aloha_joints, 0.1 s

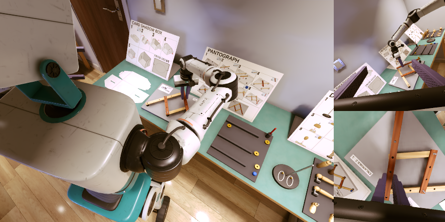R joints 85 24 -110 66 95 -68 17, 561 -175 71, 0 0 -100, -43 90 0, 17. L joints -20 43 47 131 -58 73 -62, 355 251 392, 49 -85 -19, -85 -42 -32, 128. Torso joints 395. Base. Camera -57 -305 835, 52 22 -82, 32 -95 -4
[-0.348, 0.747, 0.825, 2.279, -1.017, 1.274, -1.084, 1.00, 1.491, 0.412, -1.921, 1.154, 1.660, -1.191, 0.291, 0.13, 0.395, 0.000, 0.000, 0.000]

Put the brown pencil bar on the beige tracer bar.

[-0.348, 0.748, 0.825, 2.279, -1.017, 1.274, -1.084, 1.00, 1.487, 0.409, -1.921, 1.149, 1.659, -1.190, 0.288, 0.00, 0.395, 0.000, 0.000, 0.000]
